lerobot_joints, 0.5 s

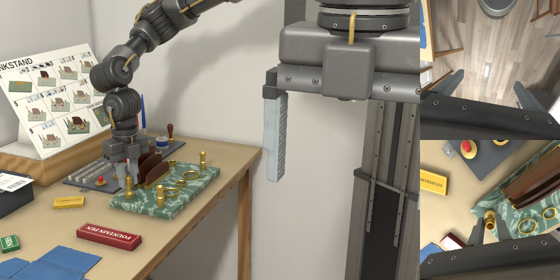R joints 45 59 -75 91 -64 -23 18, 408 -448 868, 0 -1 -100, -99 -10 0, 25. L joints 121 40 -127 85 -76 25 161, 569 395 1233, 0 0 -100, -50 87 0, 110. Torso joints 921. Base. Camera 858 634 1398, -51 -79 -34, -83 55 -1
{"right_j1.pos": 44.8, "right_j2.pos": 58.6, "right_j3.pos": -75.4, "right_j4.pos": 91.1, "right_j5.pos": -64.4, "right_j6.pos": -22.6, "right_j7.pos": 18.3, "right_grip.pos": 23, "left_j1.pos": 121.0, "left_j2.pos": 39.5, "left_j3.pos": -126.6, "left_j4.pos": 85.3, "left_j5.pos": -76.0, "left_j6.pos": 24.8, "left_j7.pos": 160.9, "left_grip.pos": 100, "t1.pos": 920.7, "forward.pos": 0.0, "left.pos": 0.0, "turn_left.pos": 0.0}

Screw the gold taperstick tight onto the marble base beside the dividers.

{"right_j1.pos": 38.4, "right_j2.pos": 57.6, "right_j3.pos": -64.7, "right_j4.pos": 90.5, "right_j5.pos": -68.5, "right_j6.pos": -24.9, "right_j7.pos": 82.9, "right_grip.pos": 14, "left_j1.pos": 121.1, "left_j2.pos": 39.6, "left_j3.pos": -126.7, "left_j4.pos": 85.2, "left_j5.pos": -76.1, "left_j6.pos": 24.8, "left_j7.pos": 160.8, "left_grip.pos": 100, "t1.pos": 920.7, "forward.pos": -0.1, "left.pos": 0.0, "turn_left.pos": 0.0}
